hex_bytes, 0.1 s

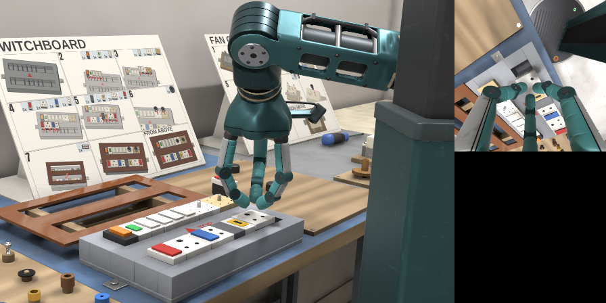R 50 273 858, 0 100 0, -17 0 -99, 13, tips 0 -15 151, 12 7 151, -13 7 151. Base. Camera 340, 1 23 97, 100 -4 0

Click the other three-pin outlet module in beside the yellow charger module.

7FF80182B800800800DD9800800800800800800800800800800800800
